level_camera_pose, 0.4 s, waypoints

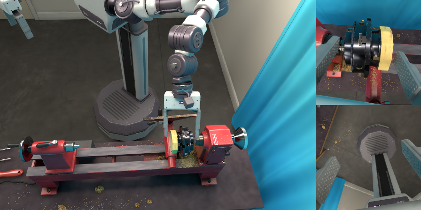R -502 556 717, 0 100 0, -75 0 66, 104. L 97 671 342, 4 76 -64, -99 12 8, 90. Camera 987, 2 83 56, 100 -3 0
R375639429500600500425500566104 L524668335504576436401512508090

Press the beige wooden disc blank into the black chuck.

L522658345504576436401512508090
